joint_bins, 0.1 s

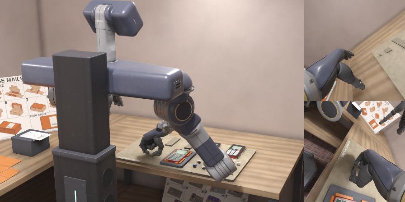R joints 31 38 -72 102 60 -77 -32, 383 28 17, 0 5 -100, 9 99 5, 6, tips 17 32 107, 18 62 108, 6 43 74, -10 40 66, -22 39 59. L joints 7 25 8 128 9 -101 -9, 467 251 161, 26 0 -97, -97 0 -26, 96, tips 15 12 123, 21 -106 124, 4 -106 125, -13 -107 122, -28 -104 102. Torso joints 519. Base. Camera -1191 -782 760, 86 44 -28, 45 -89 -2

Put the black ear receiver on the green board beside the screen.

128 127 128 127 128 129 127 18 128 128 128 128 128 128 128 128 128 128 128 128 128 128 128 128 128 128 128 128 128 128 255 128 128 128 128 128 128 128 128 128 128 128 128 128 128 128 128 128 128 128
